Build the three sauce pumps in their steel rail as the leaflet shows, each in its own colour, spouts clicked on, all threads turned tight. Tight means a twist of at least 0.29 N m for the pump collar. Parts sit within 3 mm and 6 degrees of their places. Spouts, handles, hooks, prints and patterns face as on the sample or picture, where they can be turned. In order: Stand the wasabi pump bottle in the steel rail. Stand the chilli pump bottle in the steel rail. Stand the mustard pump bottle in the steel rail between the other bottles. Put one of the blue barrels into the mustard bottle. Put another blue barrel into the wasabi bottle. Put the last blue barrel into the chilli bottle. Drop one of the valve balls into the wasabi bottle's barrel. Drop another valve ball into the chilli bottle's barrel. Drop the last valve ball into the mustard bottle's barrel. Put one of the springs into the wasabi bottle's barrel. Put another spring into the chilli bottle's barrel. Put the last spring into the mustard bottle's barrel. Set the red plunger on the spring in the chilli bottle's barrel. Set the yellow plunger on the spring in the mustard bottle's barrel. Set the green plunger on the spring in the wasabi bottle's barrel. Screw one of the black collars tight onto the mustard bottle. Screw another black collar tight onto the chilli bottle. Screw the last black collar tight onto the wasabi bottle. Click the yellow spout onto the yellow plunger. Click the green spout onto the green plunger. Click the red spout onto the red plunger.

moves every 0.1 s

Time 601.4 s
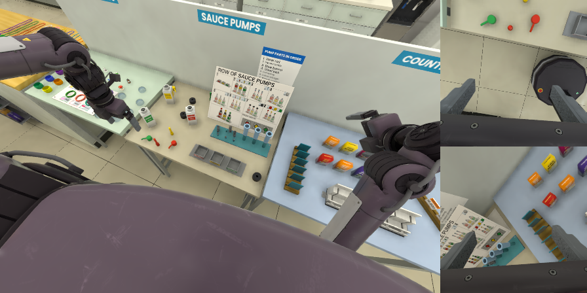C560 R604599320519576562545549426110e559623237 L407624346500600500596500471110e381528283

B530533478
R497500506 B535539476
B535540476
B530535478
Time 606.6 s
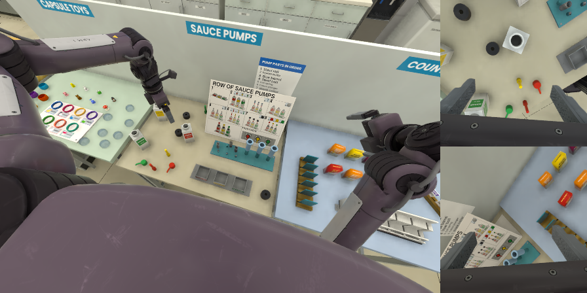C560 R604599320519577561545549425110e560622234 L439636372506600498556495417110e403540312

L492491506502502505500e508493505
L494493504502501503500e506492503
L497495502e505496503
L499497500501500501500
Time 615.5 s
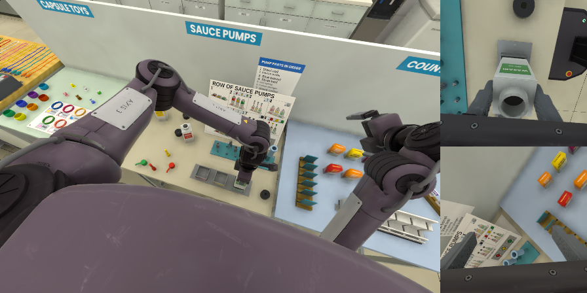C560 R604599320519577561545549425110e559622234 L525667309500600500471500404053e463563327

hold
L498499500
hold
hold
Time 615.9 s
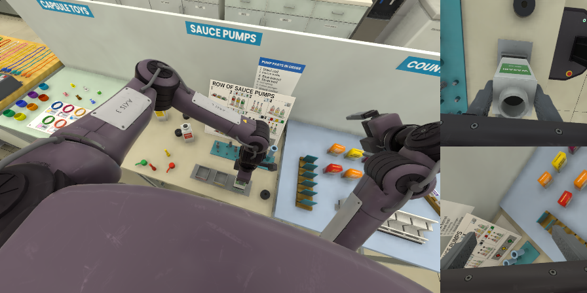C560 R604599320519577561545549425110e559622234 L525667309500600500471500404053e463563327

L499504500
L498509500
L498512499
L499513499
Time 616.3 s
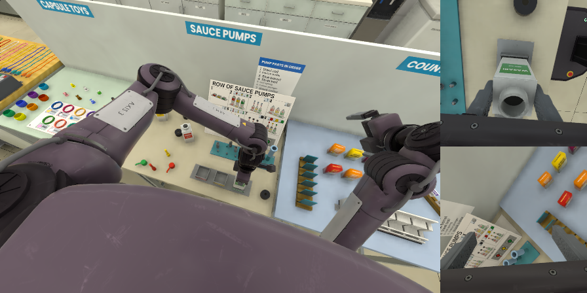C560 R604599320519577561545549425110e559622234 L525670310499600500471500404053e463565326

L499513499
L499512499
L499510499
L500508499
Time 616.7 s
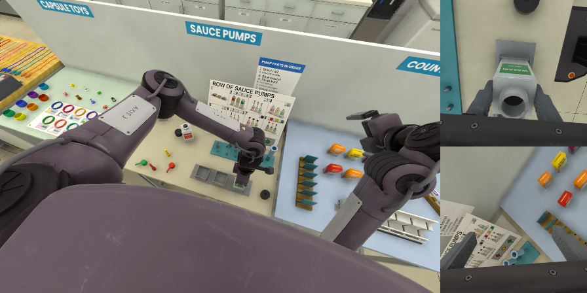C560 R604599320519577561545549425110e559622234 L525676310500600500471500404053e464568325

L499504499
hold
hold
hold
L499499500500500499523
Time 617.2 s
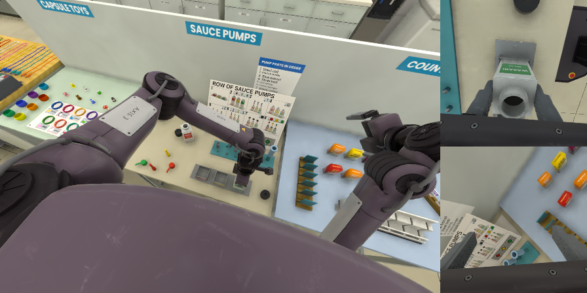C560 R604599320519577561545549425110e559622234 L525677310500600500471500404053e464569325

hold
L499499499
hold
hold
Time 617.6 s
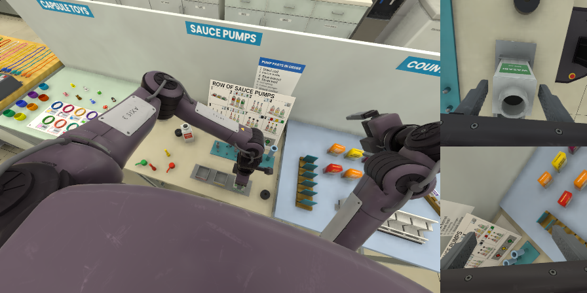C560 R604599320519577561545549425110e559622234 L525677310500600500471500404076e463569325

hold
hold
hold
L499488499
L499476500
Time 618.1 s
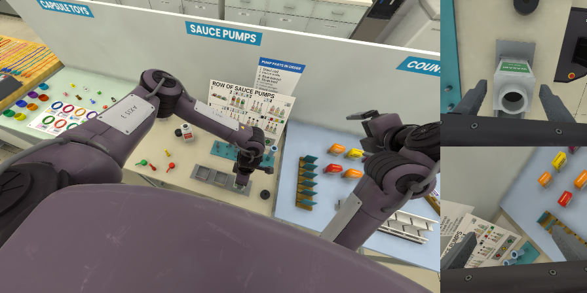C560 R604599320519577561545549425110e559622234 L525674310501600500471500404076e463568326

L495466504500498500500e493480506
L488463510500496501500
L477473522500495500500
L466487532500493500500
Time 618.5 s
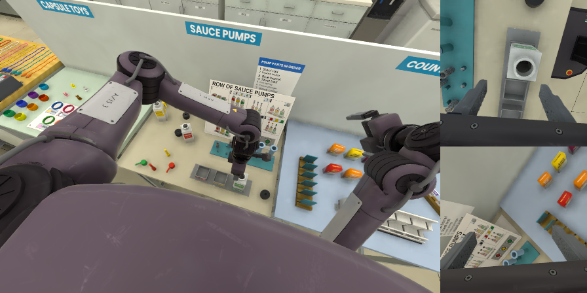C560 R604599320519577562545549425110e559622235 L517661317500600500477500403076e454559329

L462496536500491500500
L462499537500491500500e465492500
L462500537500492500500e467492498
L463500536500492500500e468495496
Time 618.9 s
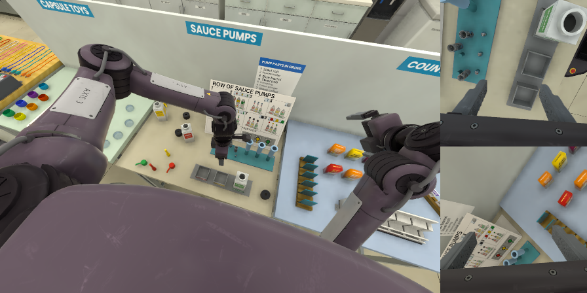C560 R604599320519577561545549425110e559623234 L501661333500600500490500400076e438556328

L463500536500491500500e471496495
L463500536500491500500e476495495
L463500536501492500500
L463500536501492501500
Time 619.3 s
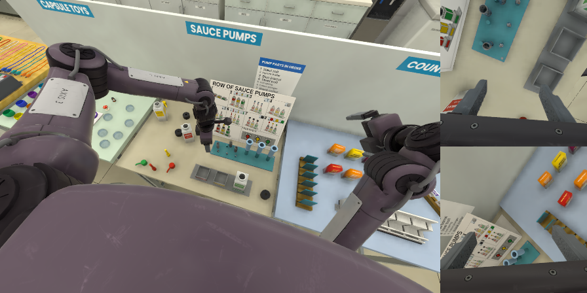C560 R604599320519577561545549425110e559622234 L484661350500600500503500400076e426554326

L463500536500492501500
L463500536500492500500
L463500536500491500500
L464500535500491500500e498499499
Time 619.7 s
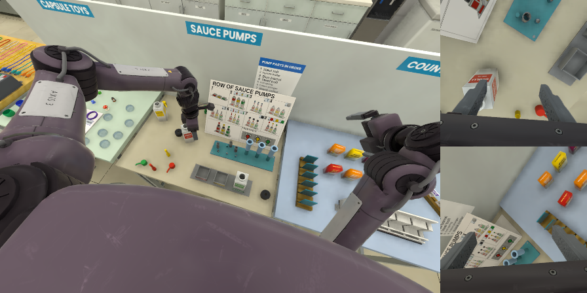C560 R604599320519577561545549425110e559622234 L469661364500600500515500401076e420554323

L466502534501492500500e502499500
L468504532501493500500
L476507523500494500500
L486509513500496501500
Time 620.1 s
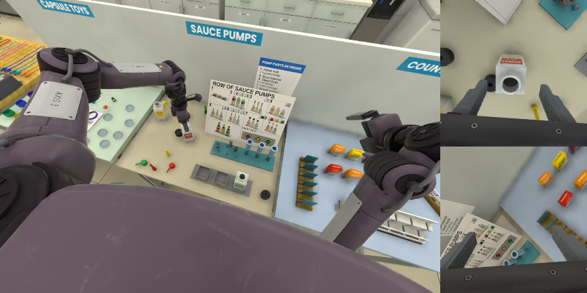C560 R604599319519577561545549425110e559622234 L456664378501600499526499403076e421555323

L494506505501498501500
L499501500
hold
hold
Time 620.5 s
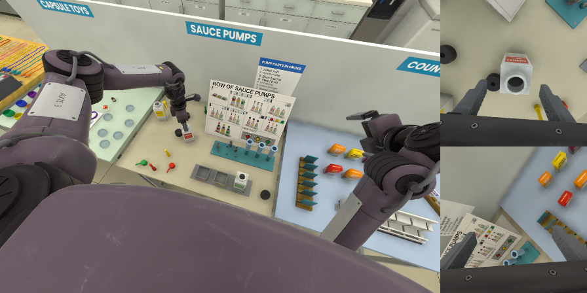C560 R604599319519577561545549425110e559622234 L454665379500600500527500404076e422556324

hold
hold
L501499499
L502499498
hold
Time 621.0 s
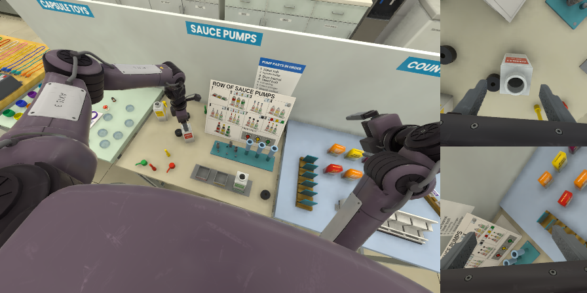C560 R604599319519577561545549425110e559622234 L454666379500600500527500404076e422556324

hold
hold
L500506497
L501514496500499500500
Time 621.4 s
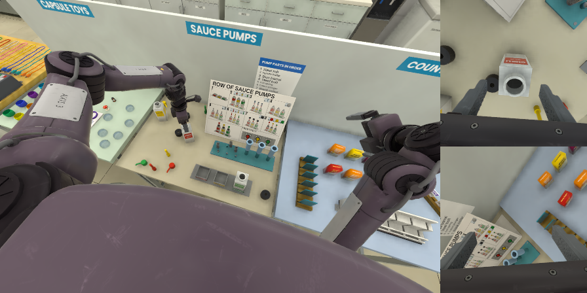C560 R604599319519577561545549425110e559622234 L454668379500600500528500404076e423557324

L501520497
L501523498
L501520498
L500514498
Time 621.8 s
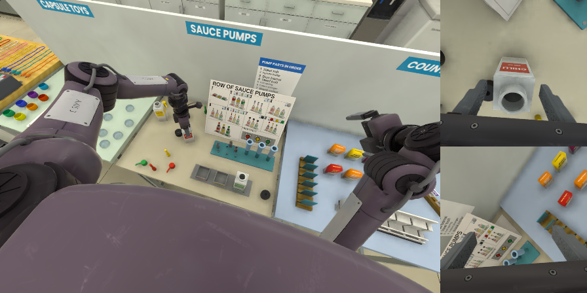C560 R604599319519577561545549425110e559622234 L454677378500600500528500404076e426563324

L500507499
hold
hold
L500499498500500500474
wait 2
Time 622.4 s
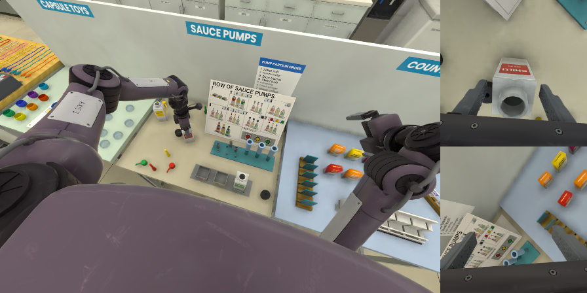C560 R604599319519577561545549425110e559622234 L454679378500600500528500404076e427564324

hold
hold
hold
hold
hold
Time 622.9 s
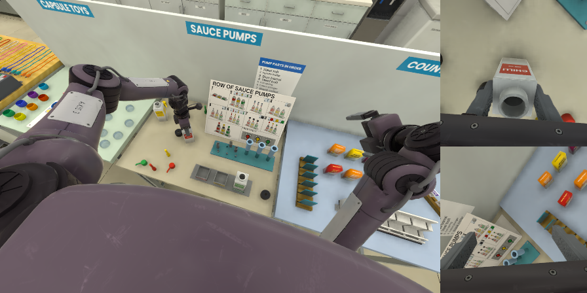C560 R604599319519577561545549425110e559622234 L454679378500600500528500404053e427564324

L501488497500501500496
L503478492500503500500
L509476478500507500500
L515480463500511500500e481481495
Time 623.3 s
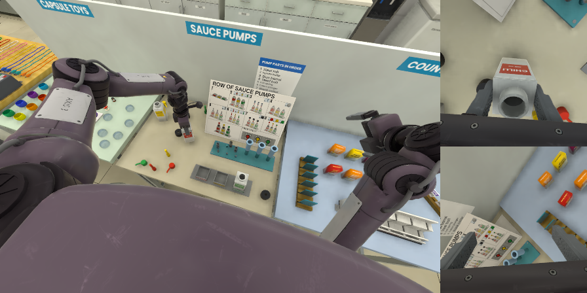C560 R604599319519577561545549425110e559622234 L455673376500600500525500403053e421559323

L519485455500513500500
L520490452500514500500
L521492451500514500500
L521493452499514500500
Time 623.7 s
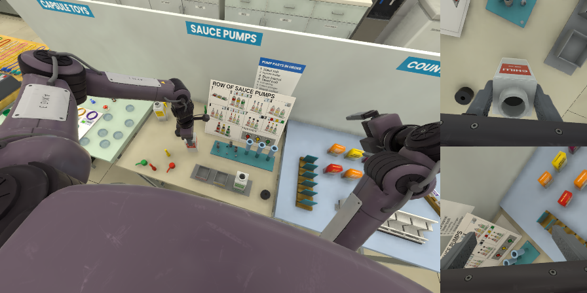C560 R604599320519577561545549425110e559622234 L465667354500600501502501400053e414554320

L521494452499514500500
L520494452500514500500
L519495453500514500500e506499503
L518498456499513500500e510501505
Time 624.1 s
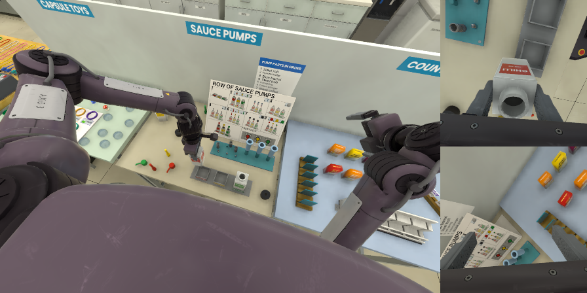C560 R604599320519577561545549425110e559622234 L474665334500600501480501402053e414554320

L515503467500510500500e511505505
L509508479500506500500e509506504
L504506489e506502503
L501501496500501500500e503499502
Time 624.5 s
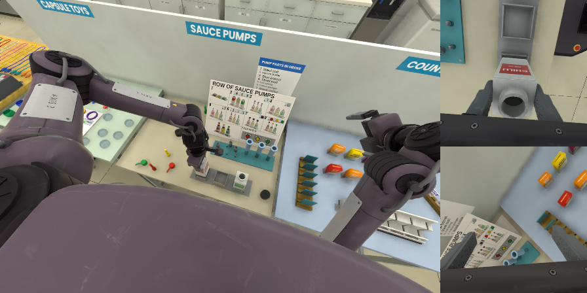C560 R604599320519577561545549425110e559622234 L479667324500600500470500405053e417555322

L500499499e501499501
Le500501500
hold
hold
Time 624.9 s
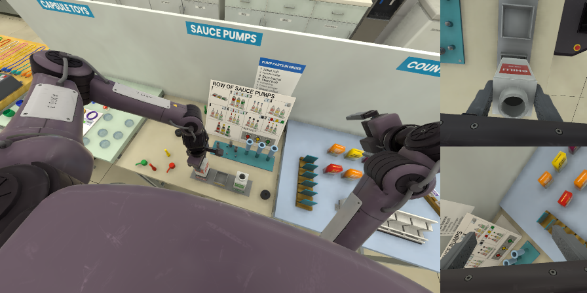C560 R604599320519577561545549425110e559622234 L479667323500600500470500405053e418556322

L501504500
L501509500500499500500
L500512500
L500513499
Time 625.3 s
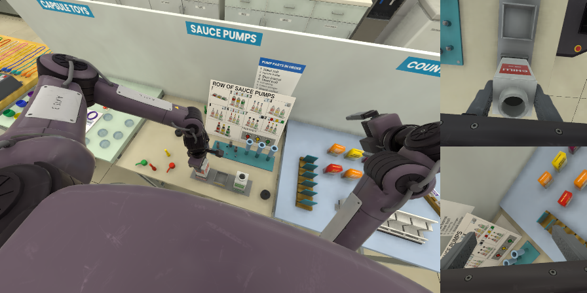C560 R604599320519577561545549425110e559622234 L479671324500600500471500404053e419558322

L500513499
L500511499
L500510499
L500508499
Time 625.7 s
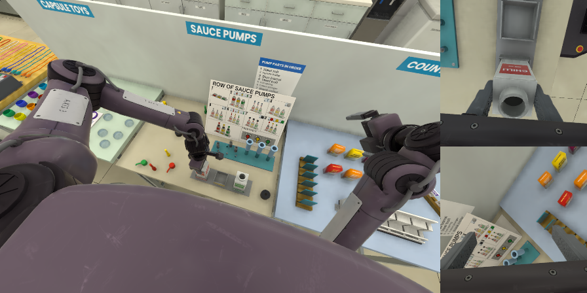C560 R604599320519577561545549425110e559622234 L479676324500600500471500404053e420561323

L500504499
hold
hold
L500499499500500500523
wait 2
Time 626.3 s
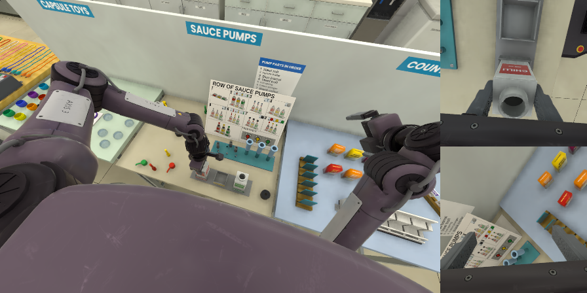C560 R604599320519577561545549425110e559622234 L479677324500600500470500404053e421562323

hold
hold
hold
hold
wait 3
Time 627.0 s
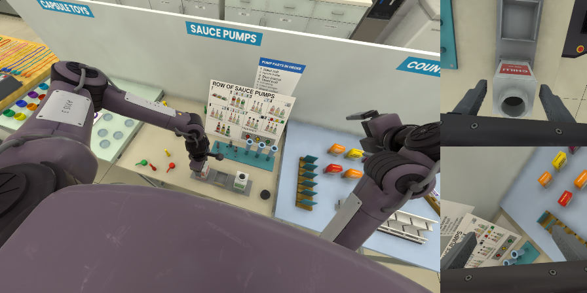C560 R604599320519577561545549425110e559622234 L479677324500600500470500404076e421562323

L500489499
L499478499
L497468501500498500500e491481499
L491463504500495500500
